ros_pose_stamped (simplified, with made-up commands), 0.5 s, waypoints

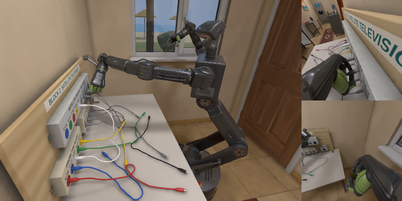R 321 -235 407, 4 57 -82, 100 -8 -1, 10, tips 17 29 106, 17 64 108, 6 43 74, -10 40 66, -22 39 60. L 640 435 201, 37 24 -90, 56 -83 1, 0, tips 16 -36 106, 19 -57 108, 7 -45 62, -10 -43 56, -22 -42 50. Base. Camera 55 1074 574, 28 -85 -45, -94 -33 3
right_pose: {position: {x: 0.3212, y: -0.2345, z: 0.4067}, orientation: {x: -0.704, y: -0.645, z: -0.216, w: 0.205}}
right_gripper: {position: 0.0096}
right_thumb: {thumb_x: 0.0173, thumb_y: 0.0292, thumb_z: 0.1062}
right_index: {index_x: 0.0175, index_y: 0.0644, index_z: 0.1082}
right_middle: {middle_x: 0.0062, middle_y: 0.0432, middle_z: 0.0743}
right_ring: {ring_x: -0.0096, ring_y: 0.0399, ring_z: 0.0660}
right_little: {little_x: -0.0217, little_y: 0.0394, little_z: 0.0596}
left_pose: {position: {x: 0.6396, y: 0.4352, z: 0.2012}, orientation: {x: -0.931, y: -0.290, z: -0.215, w: 0.060}}
left_gripper: {position: 0.0000}
left_thumb: {thumb_x: 0.0160, thumb_y: -0.0362, thumb_z: 0.1057}
left_index: {index_x: 0.0185, index_y: -0.0570, index_z: 0.1078}
left_middle: {middle_x: 0.0066, middle_y: -0.0454, middle_z: 0.0621}
left_ring: {ring_x: -0.0099, ring_y: -0.0433, ring_z: 0.0561}
left_little: {little_x: -0.0218, little_y: -0.0419, little_z: 0.0504}
base: {forward: 0.0000, left: 0.0000, turn_left: 0.000}

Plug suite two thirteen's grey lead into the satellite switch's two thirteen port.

right_pose: {position: {x: 0.3209, y: -0.2342, z: 0.4068}, orientation: {x: -0.704, y: -0.645, z: -0.216, w: 0.204}}
right_gripper: {position: 0.0100}
right_thumb: {thumb_x: 0.0173, thumb_y: 0.0290, thumb_z: 0.1063}
right_index: {index_x: 0.0173, index_y: 0.0642, index_z: 0.1081}
right_middle: {middle_x: 0.0058, middle_y: 0.0435, middle_z: 0.0737}
right_ring: {ring_x: -0.0096, ring_y: 0.0399, ring_z: 0.0659}
right_little: {little_x: -0.0215, little_y: 0.0394, little_z: 0.0597}
left_pose: {position: {x: 0.6357, y: 0.4328, z: 0.2023}, orientation: {x: -0.931, y: -0.290, z: -0.216, w: 0.059}}
left_thumb: {thumb_x: 0.0216, thumb_y: -0.0532, thumb_z: 0.0957}
left_index: {index_x: 0.0222, index_y: -0.0393, index_z: 0.0963}
left_middle: {middle_x: 0.0066, middle_y: -0.0447, middle_z: 0.0621}
left_ring: {ring_x: -0.0099, ring_y: -0.0434, ring_z: 0.0562}
left_little: {little_x: -0.0211, little_y: -0.0411, little_z: 0.0510}
base: {forward: 0.0001, left: 0.0000, turn_left: 0.000}
